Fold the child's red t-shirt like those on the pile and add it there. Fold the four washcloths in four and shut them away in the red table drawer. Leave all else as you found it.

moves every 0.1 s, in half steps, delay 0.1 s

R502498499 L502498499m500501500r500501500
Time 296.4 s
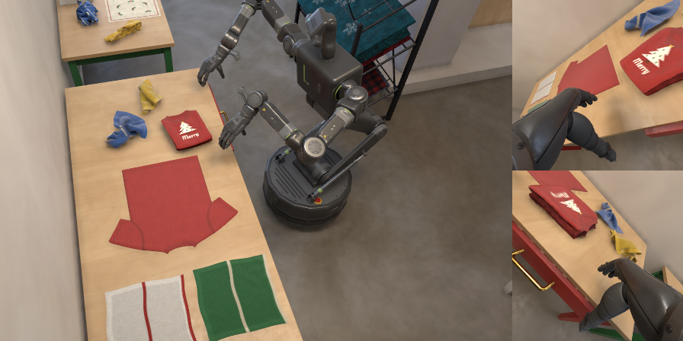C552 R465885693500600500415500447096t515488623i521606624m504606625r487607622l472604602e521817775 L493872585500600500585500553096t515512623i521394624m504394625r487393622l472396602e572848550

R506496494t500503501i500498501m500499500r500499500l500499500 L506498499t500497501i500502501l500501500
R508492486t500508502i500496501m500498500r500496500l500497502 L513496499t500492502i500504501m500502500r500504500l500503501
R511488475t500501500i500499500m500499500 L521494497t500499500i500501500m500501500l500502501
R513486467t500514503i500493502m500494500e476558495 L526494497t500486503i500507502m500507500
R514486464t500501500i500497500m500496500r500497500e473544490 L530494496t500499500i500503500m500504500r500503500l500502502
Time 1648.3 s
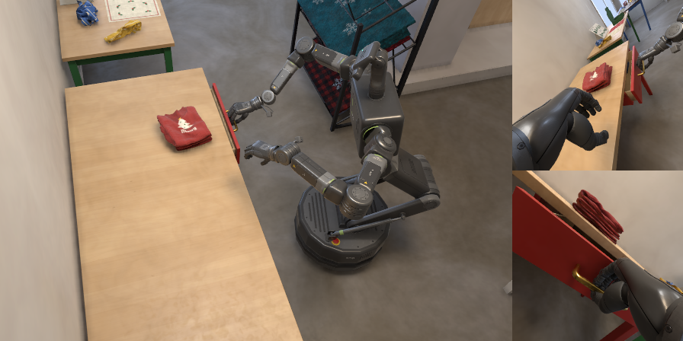C552 R491924658454588486416452474000t516540622i522549622m505550622r488552621l472556609e581849716 L519863551482597516573524436040t515480624i521426625m504426625r487425622l472423609e601824472

R477486493
R480486493r500499500
Rm500499499
hold
Rr500498499
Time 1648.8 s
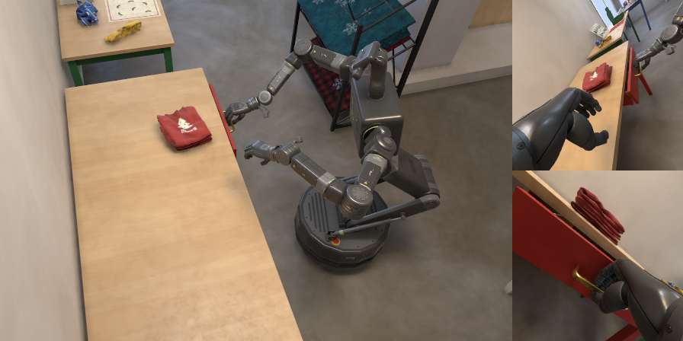C552 R488924657454588486417452474000t516540622i522549622m505550621r488551620l472556609e579850714 L519863551482597516573524436040t515480624i521426625m504426625r487425622l472423609e601824472

hold
hold
R491486496
R488486495
R485486495
R485486495
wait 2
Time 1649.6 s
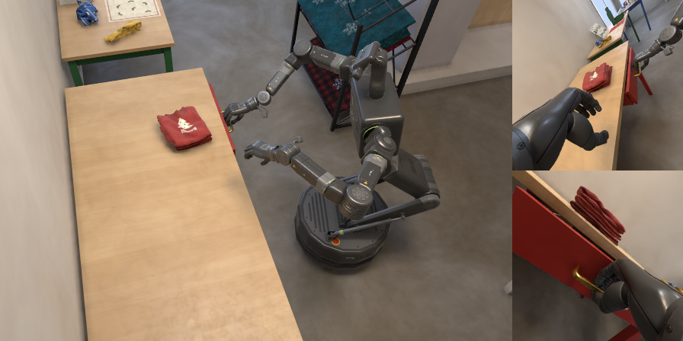C552 R486924657454588486417452474000t516540622i522549622m505550621r488551620l472556609e578850713 L519863551482597516573524436040t515480624i521426625m504426625r487425622l472423609e602824472

hold
R492486498
R489486497
R488486495
R488486495
hold
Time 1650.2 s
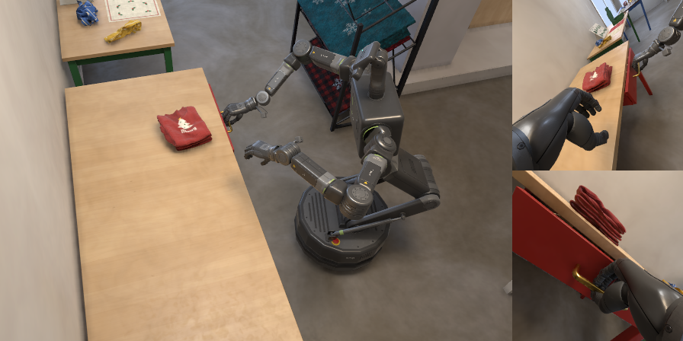C552 R485924657454588486417452474000t516540622i522549622m505550621r488551620l472556609e577851712 L519863551482597516573524436040t515480624i521426625m504426625r487425622l472423609e602824472

hold
hold
R489486497
R486486496
R485484495t505530484
R484484496t504530484
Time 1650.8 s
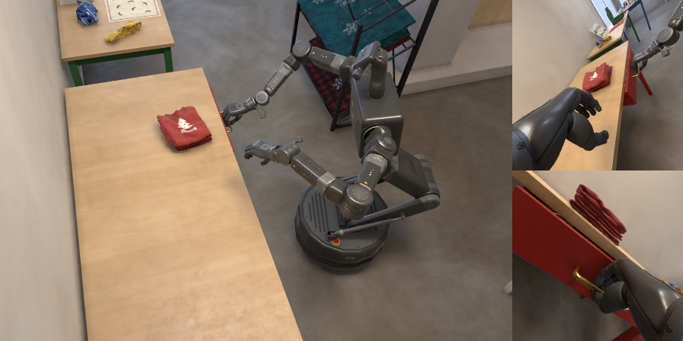C552 R485925656454588486416452474000t515540622i522548622m505549621r488550620l473556609e577851712 L519863551482597516573525436040t515480624i521426625m504426625r487425622l472423609e601824472

Rr500499500
hold
Rl500499500
Rr500502501
hold
R486482496
R484482496e487484489
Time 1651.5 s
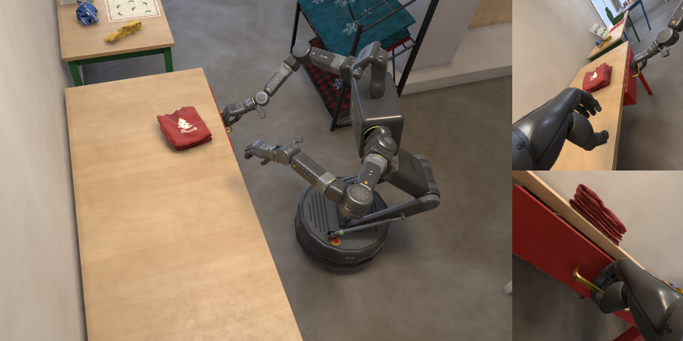C552 R484925656454587486417451474000t515540622i522548622m505549621r488551620l473555609e577852711 L519863551482597516573524436040t515480624i521426625m504426625r487425622l472423609e601824472

R481482495r500499500
R478482494
R477482493
Rr500501500
Ri498493496r500502501
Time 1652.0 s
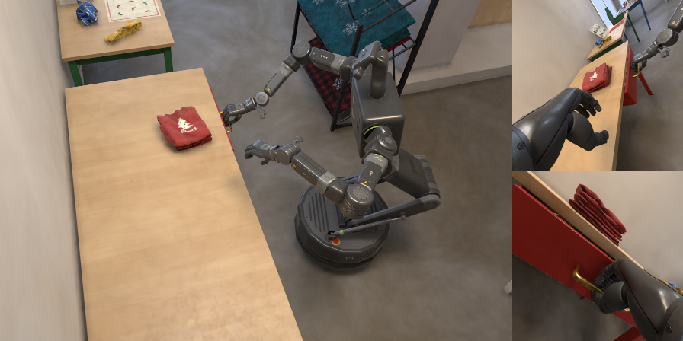C552 R484925656453587486417451474000t515539622i522548621m505547620r488550620l473554609e577851711 L520863551481597516573525436040t515480624i521426625m504426625r487425622l472423609e601824472

Rr500502500l500501500
Rr500500499
R481482495t504530485m500503501r500500499
R486482496t503524490i500496498m500505502r500501500l499501500
R493482500t501508498i500505502m499510504r500506501l499505500
R497484499t500496502i501511504m499512505r500508502l499507500
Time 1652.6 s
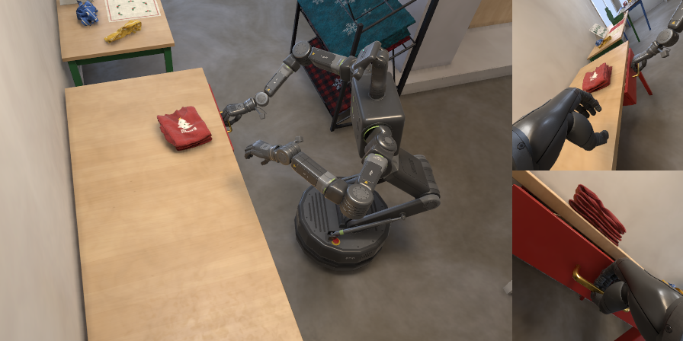C552 R484925656453587485417450474000t515539622i520548621m505547620r488552620l473555609e577852711 L520863551482597516573524436040t515480624i521426625m504426625r487425622l472423609e601824472

R503484501t500495502i501511504m499513505r500508501l500506500
R504488502t501493501i501510502m499518505r500507501l500506500
R505492501t501498500i500503500r500502500l500501500
R503496501t501495500i500506500m499518503r500505500l500505500
R501494502t500500499i500501500m500516502r500501500l500501500
